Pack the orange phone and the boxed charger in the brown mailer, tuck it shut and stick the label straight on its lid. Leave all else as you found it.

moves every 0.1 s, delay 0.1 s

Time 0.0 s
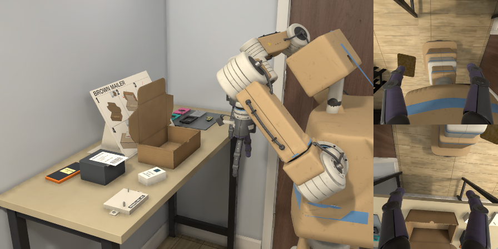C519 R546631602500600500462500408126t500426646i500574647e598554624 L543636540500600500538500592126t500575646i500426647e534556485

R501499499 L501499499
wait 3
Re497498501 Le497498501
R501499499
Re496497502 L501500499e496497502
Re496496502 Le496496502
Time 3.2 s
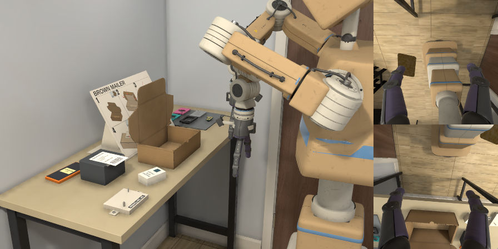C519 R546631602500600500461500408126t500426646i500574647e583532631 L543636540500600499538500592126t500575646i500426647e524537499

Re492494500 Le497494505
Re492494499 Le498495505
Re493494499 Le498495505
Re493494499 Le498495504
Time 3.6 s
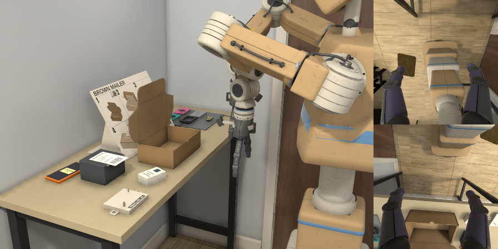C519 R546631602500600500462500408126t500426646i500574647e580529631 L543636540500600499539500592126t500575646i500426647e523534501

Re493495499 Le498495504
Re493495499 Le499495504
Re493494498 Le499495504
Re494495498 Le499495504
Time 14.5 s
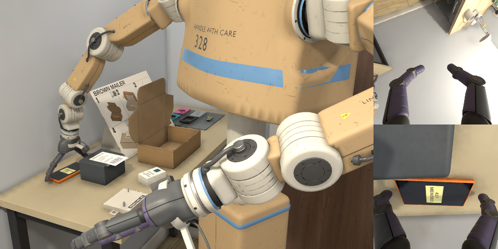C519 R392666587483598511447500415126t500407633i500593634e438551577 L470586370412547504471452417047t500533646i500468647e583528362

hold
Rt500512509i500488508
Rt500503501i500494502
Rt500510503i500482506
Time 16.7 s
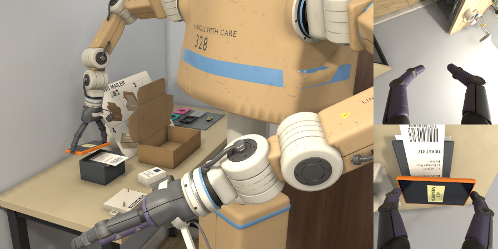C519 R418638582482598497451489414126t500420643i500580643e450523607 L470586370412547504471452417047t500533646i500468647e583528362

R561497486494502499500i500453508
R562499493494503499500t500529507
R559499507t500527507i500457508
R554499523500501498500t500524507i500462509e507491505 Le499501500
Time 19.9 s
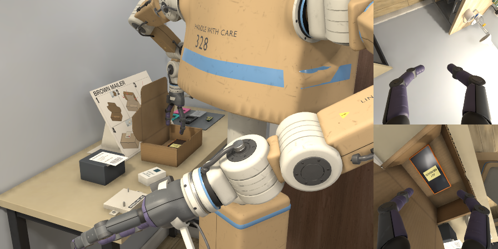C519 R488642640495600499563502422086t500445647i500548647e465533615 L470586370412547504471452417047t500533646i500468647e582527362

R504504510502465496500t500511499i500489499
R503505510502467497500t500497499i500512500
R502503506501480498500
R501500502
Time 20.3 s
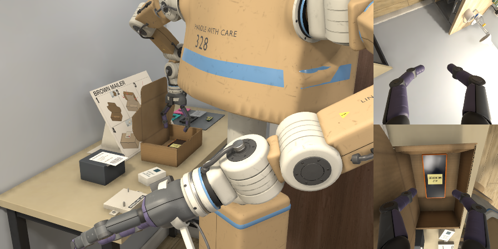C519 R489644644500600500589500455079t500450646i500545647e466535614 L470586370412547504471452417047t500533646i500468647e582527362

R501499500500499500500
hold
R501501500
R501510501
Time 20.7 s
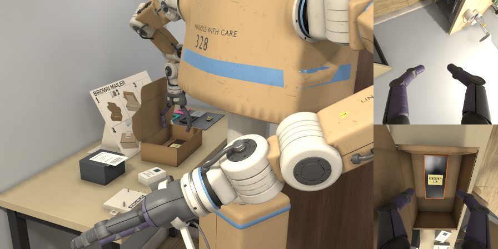C519 R489644644500600500590500457089t500446646i500552647e466535614 L470586370412547504471452417047t500533646i500468647e582527362

R501520502
R502526501
R502526501
R501525500
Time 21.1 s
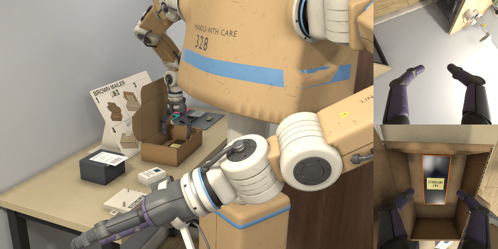C519 R489653644500600499590499457089t500446646i500552647e469542614 L470586370412547504471452417047t500533646i500468647e582527362

R501523500
R501519500
R502515500
R501508500501501501500
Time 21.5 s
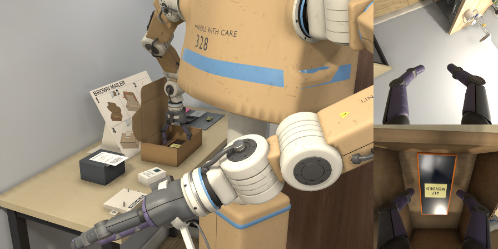C519 R489663645500600499590499457089t500446646i500552647e476551612 L470586370412547504471452417047t500533646i500468647e582527362

hold
hold
hold
Rt500508500i500495500
Rt500514500i500489500
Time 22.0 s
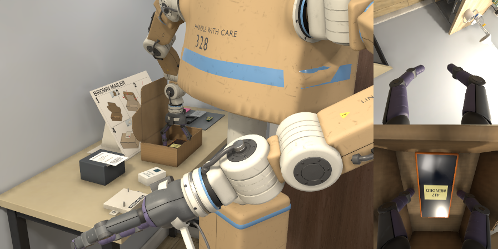C519 R489665645500600500590500456090t500447646i500553647e477553611 L470586370412547504471452417047t500533646i500468647e582527362

Ri500488500
Rt500507500i500488500
Rt500498500i500493500
Rt500510499i500475497
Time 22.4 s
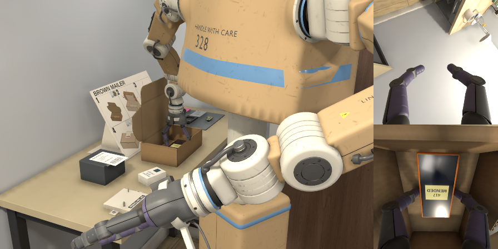C519 R489664645500600500590500456071t500458646i500546647e477553611 L470586370412547504471452417047t500533646i500468647e582527362

Rt500524495i500458490
Rt500529493i500456487
Rt500535490i500452483
Rt500535490
Ri500451483
Rt500533491i500452483
hold
R501499500t500531492i500453485
R499494497
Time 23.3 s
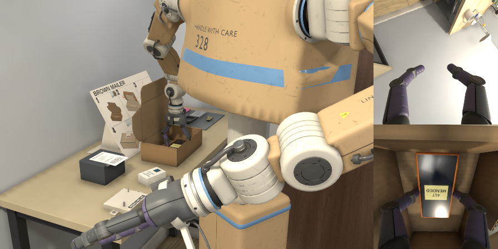C519 R489665645500600500590500456067t500459646i500542646e477553611 L470586370412547504471452417047t500533646i500468647e582527362

R498489494
R496490490500499500500
R495494485
R495497484500499500500
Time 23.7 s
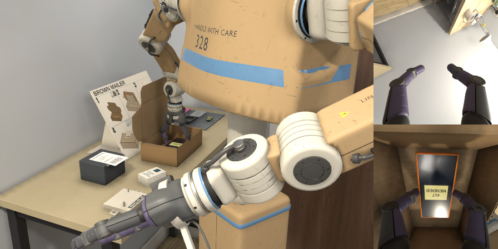C519 R487662641500600500590500457067t500459646i500542646e471548611 L470586370412547504471452417047t500533646i500468647e582527362

R496500486
R498505491
R500508496
R501505499
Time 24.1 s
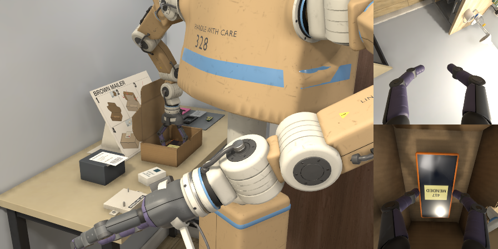C519 R486663636500600500591500458067t500459646i500542646e468547611 L470586370412547504471452417047t500533646i500468647e582527362

hold
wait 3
R501499500
R501499501
hold
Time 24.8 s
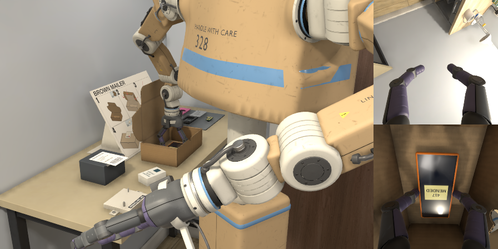C519 R486664636500600500591500458067t500459646i500542646e469549610 L470586370412547504471452417047t500533646i500468647e582527362

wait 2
R501500500t500516498i500475496
Rt500501500i500500501
Rt500498500i500502500
Rt500497500i500504500
R502500500t500492500i500509500
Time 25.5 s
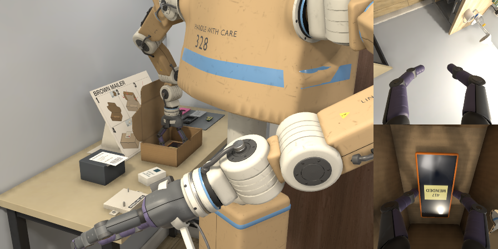C519 R486664636500600500591500458071t500456646i500544647e469549610 L470586370412547504471452417047t500533646i500468647e582527362

Rt500491500i500510500
Rt500494500i500510500
Rt500499500i500508500
hold
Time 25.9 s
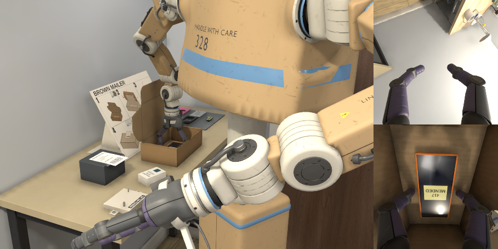C519 R486665636500600500591500458088t500448646i500552647e469549610 L470586370412547504471452417047t500533646i500468647e582527362

hold
R501492500
R501480500i500501499
R501471500i500497500
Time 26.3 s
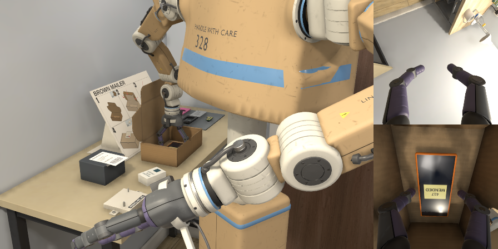C519 R486662636500600500591500458090t500449646i500555647e469548610 L470586370412547504471452417047t500533646i500468647e582527362

R501468500i500496500
R501468500i500496500
R501468500
R501475500
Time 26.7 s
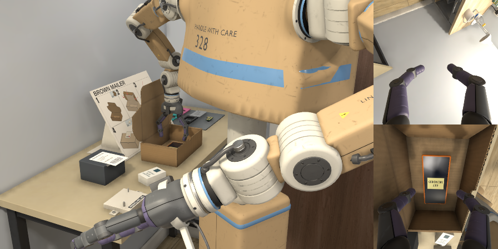C519 R486649636500600501591500458086t500449646i500552646e464536613 L470586370412547504471452417047t500533646i500468647e582527362

R501487501
hold
R501499500
hold
hold
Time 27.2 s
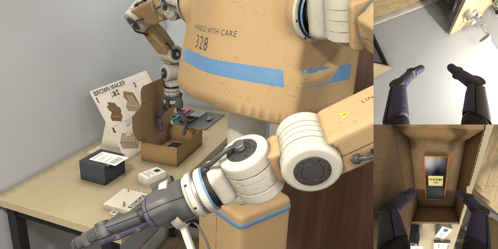C519 R486644636500600500591500458085t500449646i500551646e462530614 L470586370412547504471452417047t500533646i500468647e582527362

R499493483500515500500t500489500i500511500
R497488466500531501500
R494489459501538502500
R492494460502537502500
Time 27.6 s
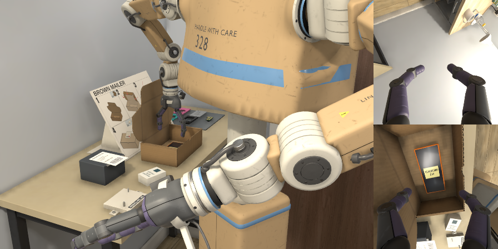C519 R484642627499600501574501433104t500439646i500560647e460525613 L470586370412547504471452417047t500533646i500468647e582527362

R490498459502537502500
R488500458502537503500
R488501459502537504500
R488502459502537505500
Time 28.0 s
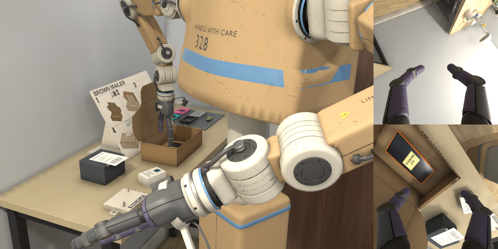C519 R479641609496600506527507404107t500438646i500562646e458520613 L470586370412547504471452417047t500533646i500468647e582527362

R489503459502537505500
R489504459501536506500
R490507458500537508500
R491511459500537508500
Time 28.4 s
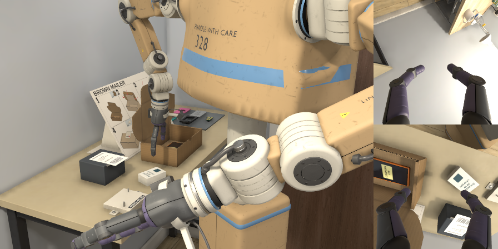C519 R474643592492599511472509404107t500438646i500562646e457525612 L470586370412547504471452417047t500533646i500468647e582527362

R491515461499537509500e492537484
R492516465499534509500
R496510478499522506500
R500503494
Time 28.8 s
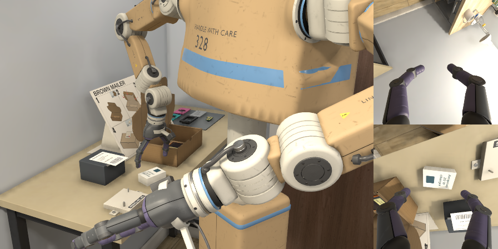C519 R470649575487598515429501430107t500438646i500562646e454540605 L470587370412547504471452417047t500533646i500468647e582527362

R502500500500501501500
hold
hold
hold
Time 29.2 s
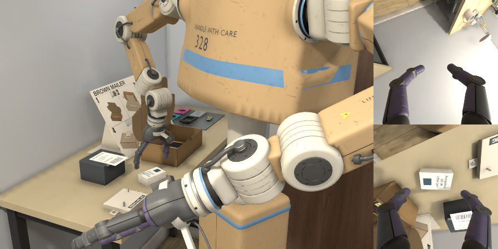C519 R470650575486598515427500432107t500438646i500562646e454542604 L470586370412547504471452417047t500533646i500468647e582527362

hold
R501511501
R501522501
R501524500
R501520500
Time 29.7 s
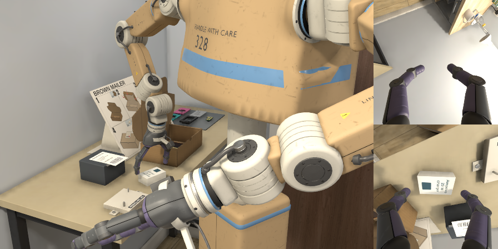C519 R470656575486598516427500432107t500438646i500562646e455546603 L470586370412547504471452417047t500533646i500468647e582527362

R501517500
R501514500
R501507501
R501502501
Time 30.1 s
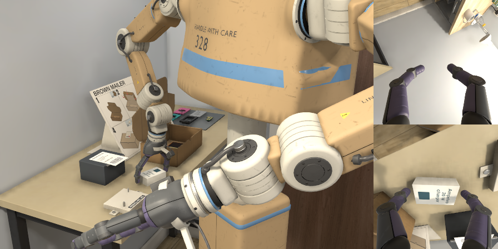C519 R470663575486598515427500432107t500438646i500562646e456552600 L470586370412547504471452417047t500533646i500468647e582527362

R501499501
hold
Rt500508500i500493500
Rt500515500i500487500
Rt500513500i500487500
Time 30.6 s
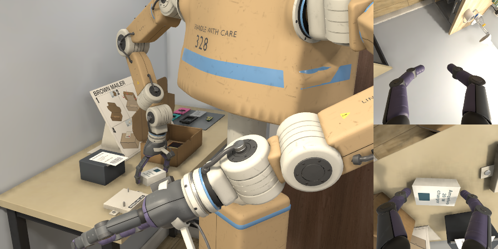C519 R470664575486598515427500432100t500442646i500559646e456552600 L470586370412547504471452417047t500533646i500468647e582527362

Rt500507500i500487500
Rt500502500i500494500
Rt500496501i500491501
Rt500511501i500474498
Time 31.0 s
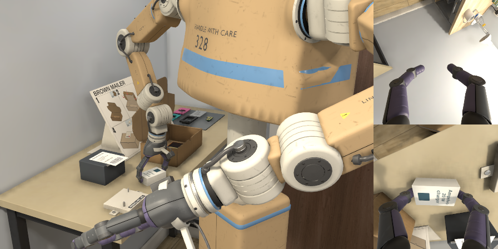C519 R470664575486598515427500432081t500450646i500548646e456552600 L470586370412547504471452417047t500533646i500468647e582527362

Rt500525498i500457491
Rt500533496i500456488
Rt500536494i500452484
Rt500538492
Rt500534494i500454485
Rt500533494i500455486
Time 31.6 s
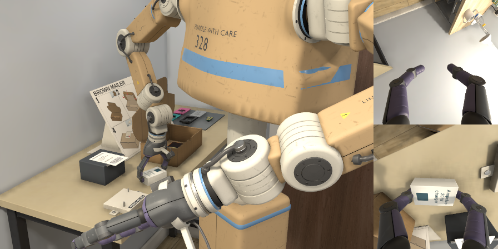C519 R470664575486598515427500432077t500450646i500544647e456552600 L470586370412547504471452417047t500533646i500468647e582527362

R501497501t500531495i500456487
R501486503t500530496i500457488
R502472508500499499500i500458488
R505462522500496499500t500529496
R508458538500493498500
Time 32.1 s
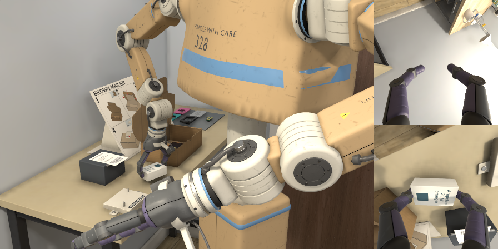C519 R470658576486598515427500432077t500450646i500544647e455547603 L470586370412547504471452417047t500533646i500468647e582527362

R510460548500492498500
R512466552500491498500
R514478557500491499500i500459489
R517489560500491500500
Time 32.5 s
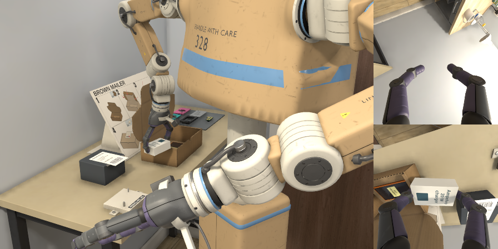C519 R474641595488598515435503424077t500450646i500544647e457526612 L470586370412547504471452417047t500533646i500468647e582527362

R519497562500490502500
R521502562499489503500
R521506561499488503500
R521506557499487502500
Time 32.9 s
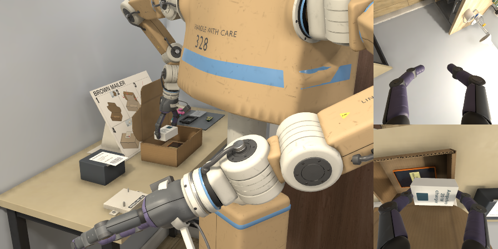C519 R481640621485598512447502415077t500450646i500544647e460526613 L470586370412547504471452417047t500533646i500468647e582527362

R514503534499492502500
R506501511
hold
R501499499502500500500
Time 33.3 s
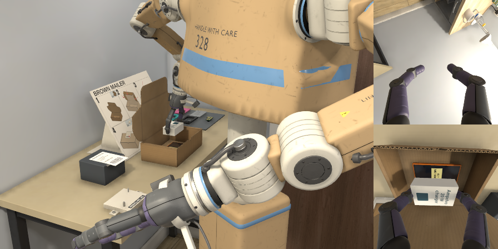C519 R487642637481598507458499409077t500450646i500544647e466535615 L470586370412547504471452417047t500533646i500468647e582527362

hold
hold
R500513499
R500526499
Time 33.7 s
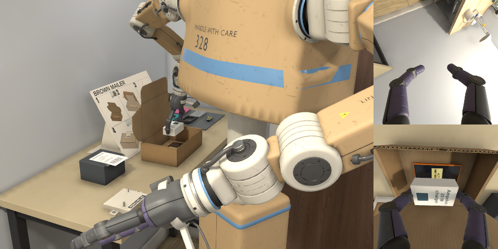C519 R487642637481598509458500409077t500450646i500544647e466535614 L470586370412547504471452417047t500533646i500468647e582527362

R500532499
R501530500
R501525500
R501517500
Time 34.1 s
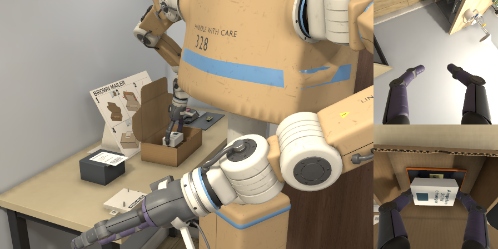C519 R486655636481598508458500409077t500450646i500544647e470544613 L470586370412547504471452417047t500533646i500468647e582527362

R501508500
hold
R501499500
hold
Rt500522498i500469493
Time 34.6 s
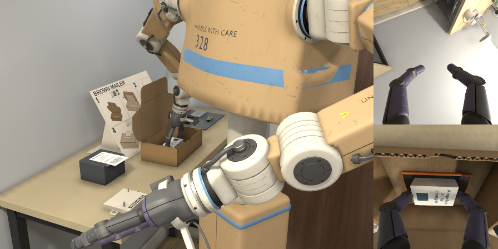C519 R486660637481598509458500409077t500450646i500544647e472548612 L470586370412547504471452417047t500533646i500468647e582527362

Rt500507500i500489499
Rt500499500i500501500
Rt500497500i500503500
Rt500495500i500504500
Rt500492500i500511500
Rt500495500i500509500
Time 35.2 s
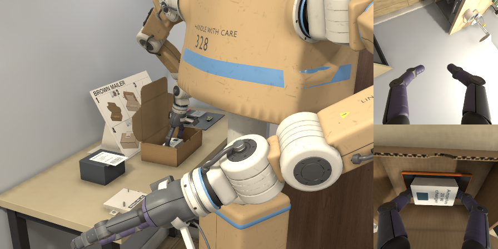C519 R486660636481598509458500409086t500445646i500548647e472548612 L470586370412547504471452417047t500533646i500468647e582527362

Rt500499500
Rt500502500i500502500
Rt500502500
R501496500 L500499504500500499500
R501483500 L490504523502498493500
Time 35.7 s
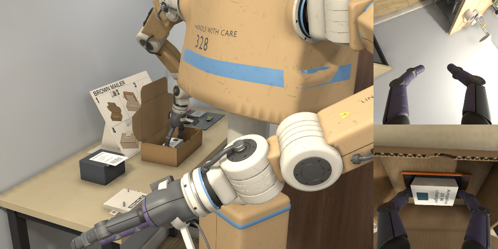C519 R486660636481598509458500409096t500443646i500556647e472548612 L470587370412547504471452417047t500533646i500468647e582527362

R501469500 L479508544505497487500
R500465498 L476510554505496485500
R497467494498499500500 L476510557504495485500e436493507
R492473479494496502500 L478511558503495485500e429493515
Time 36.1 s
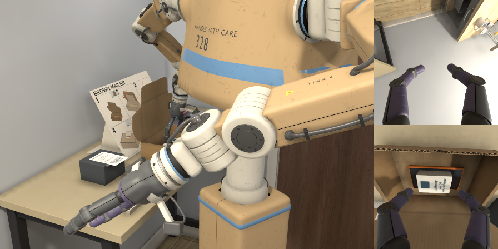C519 R486646635481598509458500409096t500444646i500556647e466536614 L460592392423564503467465412047t500532646i500468647e560527363

R486480462490493504500 L480510557502494486500e428495523
R482484452488491505500 L481510558502493488500e427496534
R480486448487490506500 L482510558501493489500
R480487446487490506500 L484510559500492489500
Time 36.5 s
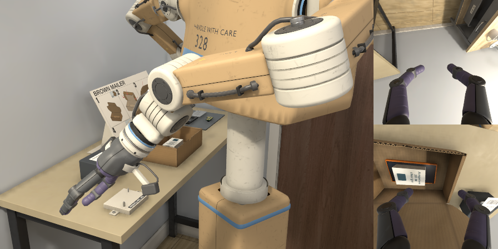C519 R478638616475597491470484406095t500444646i500556647e463529614 L451597417435576499470473408047t500532646i500468647e530525376

R481488447487491506500 L487508555500491490500
R481487446487491507500 L493504535500494494500
R481486446487490507500 L500501512
R482485444487490507500
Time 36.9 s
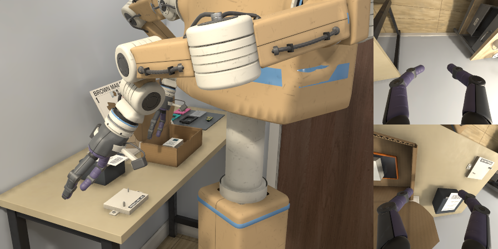C519 R470634596470592474483468407095t500444646i500556647e461527614 L447600432443582494475475406047t500532646i500468647e516526391

R483485444487490507500
R482486446487490508500
R481486447487490508500
R482486448488491508500
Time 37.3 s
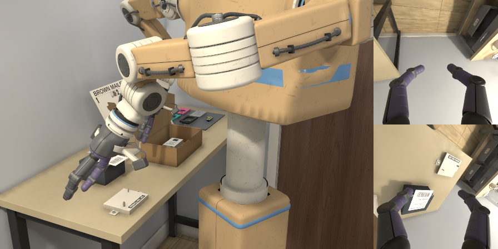C519 R462628572466582453501450413095t500444646i500556647e459525613 L447600432443582494475476406047t500532646i500468647e515526392

R483485447488491509500
R484484447489491508500
R484483446489490508500
R484483446488490509500
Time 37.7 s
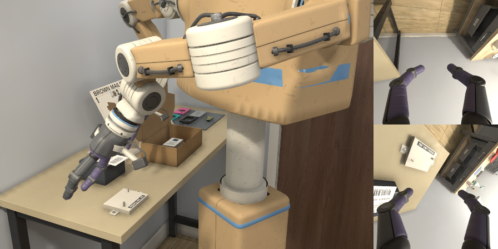C519 R454621548465568436518438424095t500444646i500556647e458527612 L447600432443582494475476406047t500532646i500468647e515526392

R485485452489491508500
R491490470493495505500
R498495489498498502500
hold
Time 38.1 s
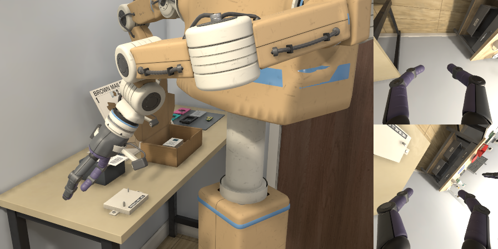C519 R448617531466556425532431434095t500444646i500556647e457532610 L447600432443582494475476406047t500532646i500468647e515526392

hold
hold
hold
L501499499
L501499499
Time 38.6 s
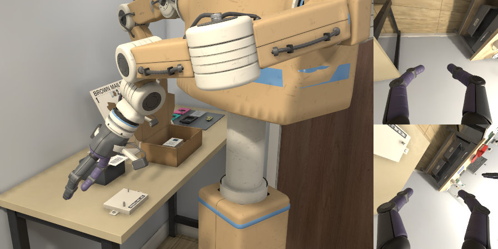C519 R448616531466556425532432434095t500444646i500556647e457532610 L447600432443582494475476406047t500532646i500468647e515526392

hold
hold
B499499498
B497495492
B494490483
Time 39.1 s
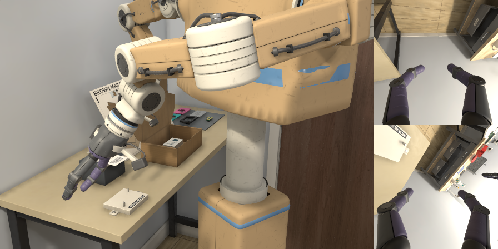C519 R448616532466556425532432434095t500444646i500556647e458531612 L447600432443582494475476406047t500532646i500468647e514526393

L501498502 B491484474
L501498502499500500500 B487479466
L501498502 B484475459
B481470451
